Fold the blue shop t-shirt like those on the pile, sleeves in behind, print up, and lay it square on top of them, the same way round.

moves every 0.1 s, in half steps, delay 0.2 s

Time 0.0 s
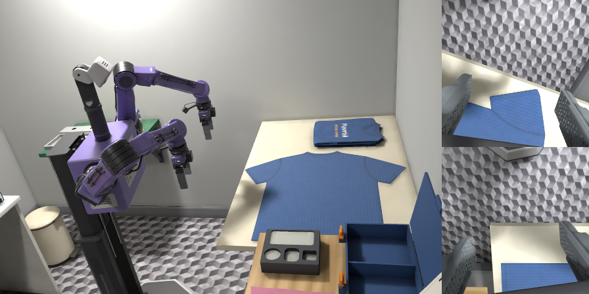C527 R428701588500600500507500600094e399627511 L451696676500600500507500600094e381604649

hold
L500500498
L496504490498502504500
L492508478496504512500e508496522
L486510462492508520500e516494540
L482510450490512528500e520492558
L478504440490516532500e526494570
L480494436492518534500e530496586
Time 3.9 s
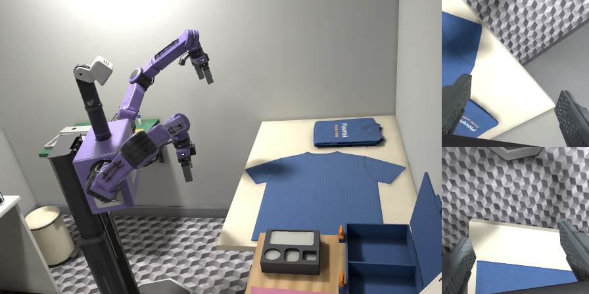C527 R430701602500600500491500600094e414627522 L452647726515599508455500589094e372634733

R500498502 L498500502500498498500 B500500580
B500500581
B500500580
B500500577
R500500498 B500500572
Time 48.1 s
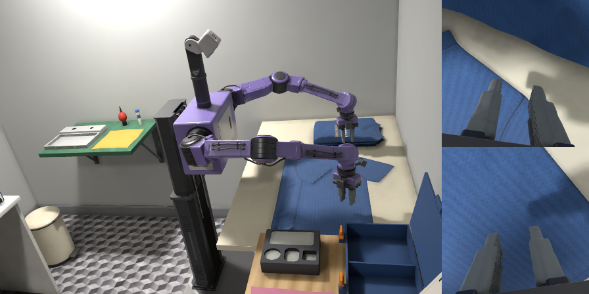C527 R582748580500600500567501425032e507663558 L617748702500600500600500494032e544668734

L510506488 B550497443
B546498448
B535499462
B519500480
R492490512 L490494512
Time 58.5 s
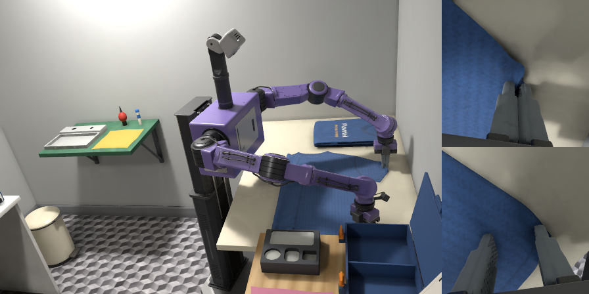C527 R587764545500600500550500413043e512673541 L646764656500600500597500474005e582675698

hold
R498508504500500500495
R498508506
R498506506502500500496
R498508506
R498508506500500502496
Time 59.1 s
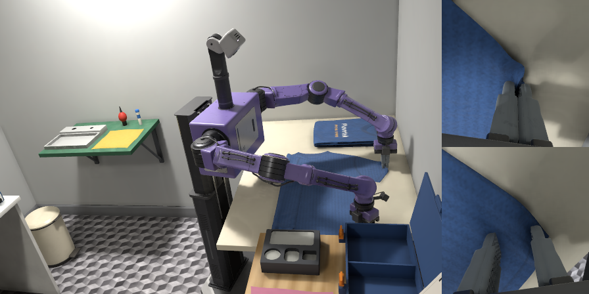C527 R587764546500600499550499413036e512673540 L646764656500600500597500474005e582675698

R496508506500500502500
R496508506500500502495
R496508506
R496508506500500500496
hold
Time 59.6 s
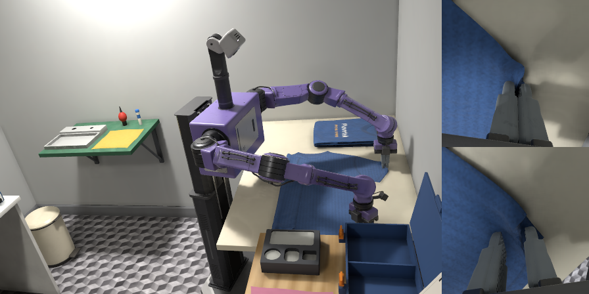C527 R587764547500600500550500413023e512672540 L646764656500600500597500474005e582675698

R496506506500500500496
hold
R498508504502500502496
R498508504
R498508506500500500494
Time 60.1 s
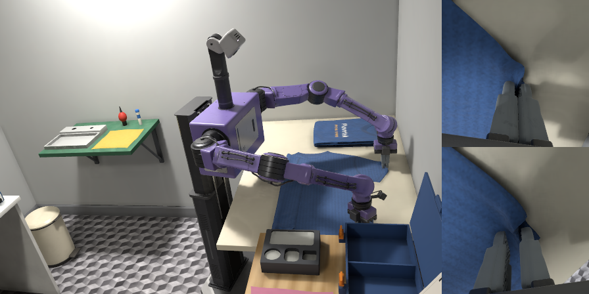C527 R586764548500600500550499413016e511672540 L646764656500600500597500474005e582675698

R496506506500500500494
R496506504
R496508504
R498508504
hold
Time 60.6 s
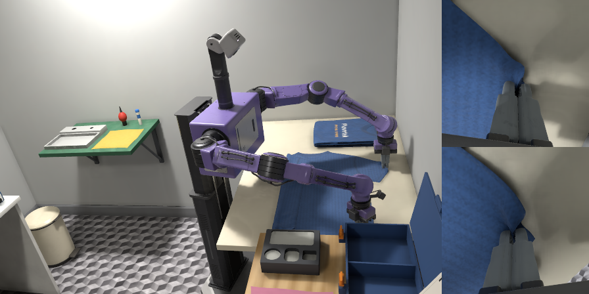C527 R585764549500600500550500413004e511671539 L646764656500600500597500474005e582675698

R500506502
hold
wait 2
R500502500500496500500 L500500500502502500500
R500498500500490498500 L498490500502502498500
R498492500500484496500 L498480502
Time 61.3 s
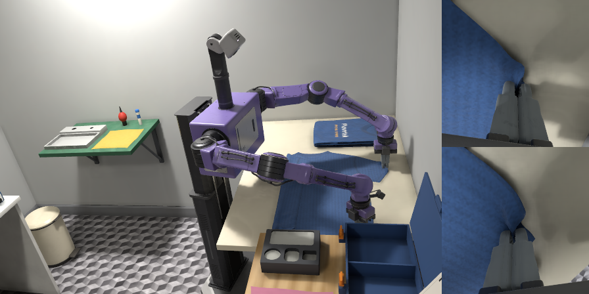C527 R585764550500600500550500413004e511671539 L646764656500600500597500474005e582675699

R496486502500482496500 L496468502498500496500
R494480502498478494500 L492458504498500494500
R492478502498476494500 L486454502498500494500
R490476502496472492500 L482452504498500494500
R486476504496470492500 L478450506498500494500
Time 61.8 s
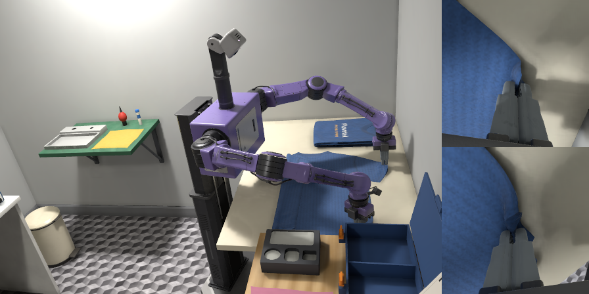C527 R585761550503600499561497421004e509669537 L646758657503600499596497473005e582670702

R484476504496468492500 L472448506498500494500
R480476506496468492500 L468448508498500494500e482468552
R476478506494468492500 L462450510500500494500e480472552
R474480506494468494500 L458452512498500494500
R472484506494468494500 L452454512498500494500
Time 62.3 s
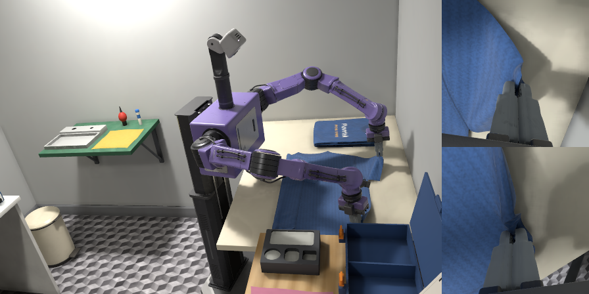C527 R581756551510599498578491438004e505663532 L640746658508600498596491473005e579662713

R472486506494470494500 L450458512498500494500
R472490508494470494500 L450464512500500494500
R474492506494472494500 L452468512500500494500
R476494506494476494500 L454474512
R478496506496478496500 L458480512498500496500
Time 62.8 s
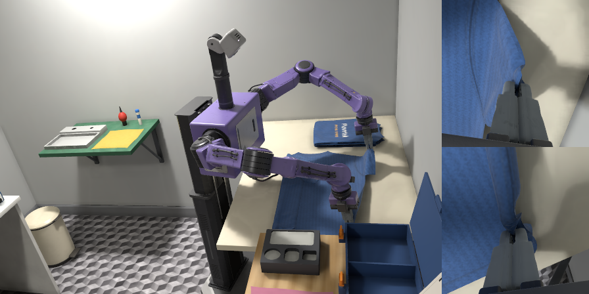C527 R575752553516599496590484459004e499658528 L629737661514599497595486474005e574656725

R480498506496482496500 L464484510
R484498504496486498500 L470488508
R490500502496492498500 L482492504
R496500500 L492496502500500500500
L498500500
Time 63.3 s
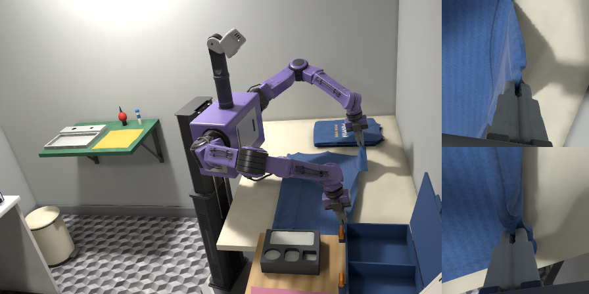C527 R571752554520598495594479473004e494655526 L621732664517599495595483474005e568655734

hold
hold
hold
hold
hold
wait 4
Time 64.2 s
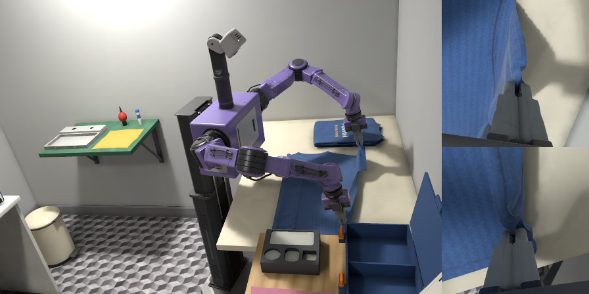C527 R570752554520598494594479474004e494655526 L620732664517599495595483474005e568655734

hold
R502500498 B499500500
R506500498 B497500499
R510500496 L500498498 B495500499
R512500496500498500500 L498498498 B494500499
R516500496 L498498500 B493500500
R522500494 B491500499
R524500492 L500500500 B489500499
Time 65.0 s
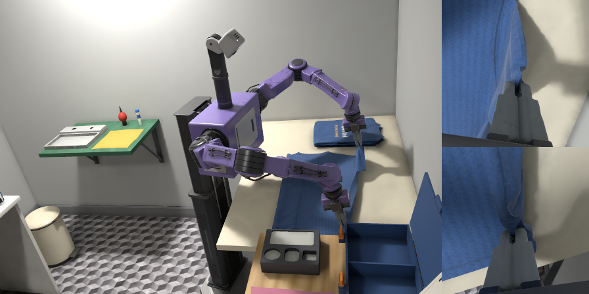C527 R570752553520598494594479474004e493655527 L619732663517599495595483473005e567655735

R526498490 B488500499
R528498490 B487500499
R532498490500498498500 L500500498 B485500498
R536500490 B484500498
R536498488 L500500498 B484500498
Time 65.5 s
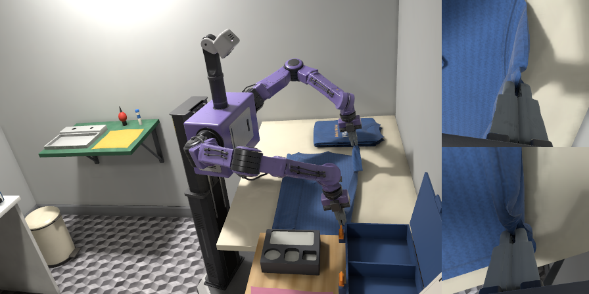C527 R570752553520598494594479474004e490657531 L614732665517599495595483473005e563655736

R538500488500498500500 B484500498
R538500488 L500500498 B483500497
R540500486 L500500498500502500500 B483500496
R538500486 B483500496
R540498486500498500500 L500498498 B483500497
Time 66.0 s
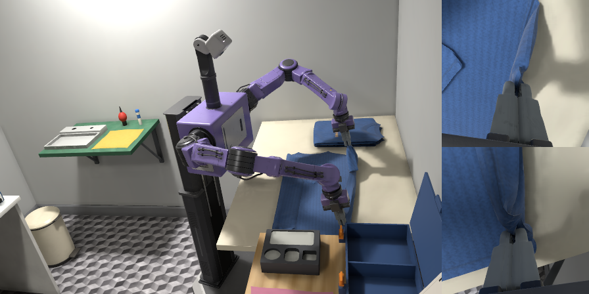C527 R570752554520598494594479474004e486660538 L607732667516599495594483472005e556655739

R540500488 B483500497
R540498490 L500500500 B484500497
R536500490500498498500 B485500496
R534500490 B486500496
R532500490 B487500496
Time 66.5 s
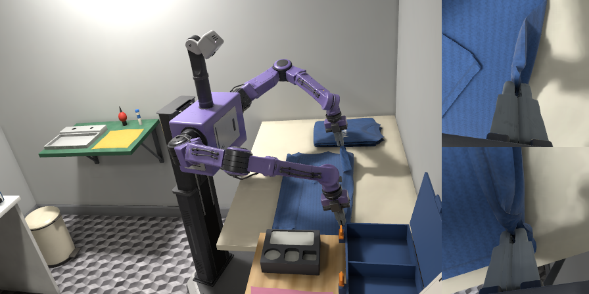C527 R569752553520598495594479473004e482664546 L599732669516599495594483470005e550655742

R530500492 B488500497
R528500494498498500500 B489500497
R526500494 L500500502 B490500498
R522500496 B491500498
R518500496 B493500498
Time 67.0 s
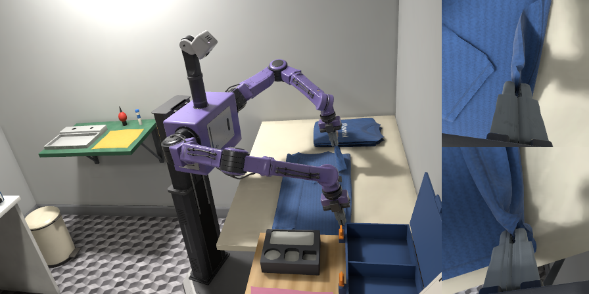C527 R570752553521598495594479473004e480668554 L593732671516599495593483469005e545655744

R512500498 B495500498
R510500498 L500500502
B499500499
R504500500500498500500 L500500502500498500500
hold
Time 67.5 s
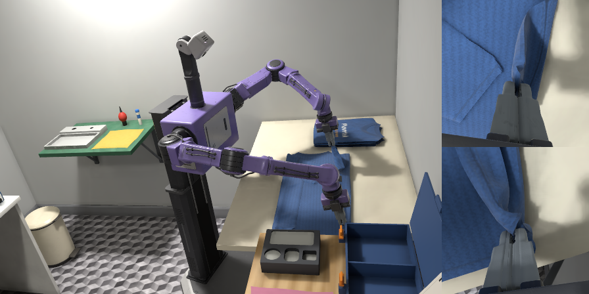C527 R570752554520598494594479474004e479671559 L590732672516598494593483468005e542655745

hold
R502500502 L500498502
R502500502 L500500502
hold
hold
